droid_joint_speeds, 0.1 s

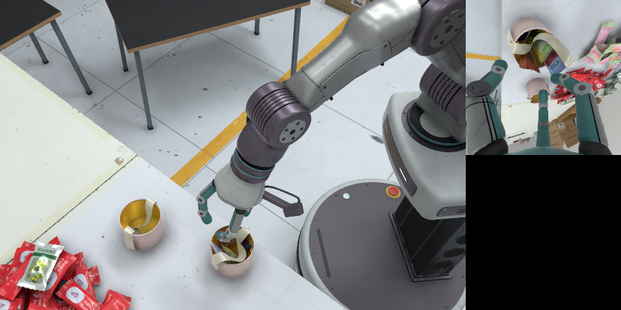R joints -24 34 85 38 -10, 512 205 112, 36 16 -92, 76 53 38, 53, tips 0 -61 123, 17 10 123, -17 10 123. Torso joints 475. Camera 526 546 751, -6 -60 -80, -100 9 0

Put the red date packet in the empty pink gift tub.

[0.02, 0.01, 0.02, 0.09, 0.08, 0.56, 0.000, 0.000, 0.000, 0.000, 0.000, 0.000, 0.000, 0.000, 0.000, 0.000]
